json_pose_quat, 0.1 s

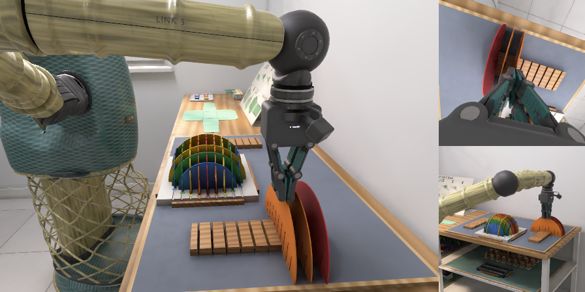R 793 -468 126, 0 0 -100, -96 -29 0, 2. Camera 781 -879 364, -22 90 -38, 97 24 -1
{"arm": {"position": [0.793, -0.468, 0.126], "rotation": [0.002, -0.804, 0.595, 0.000], "gripper": 0.002}}

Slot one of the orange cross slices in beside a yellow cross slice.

{"arm": {"position": [0.792, -0.468, 0.139], "gripper": 0.000}}
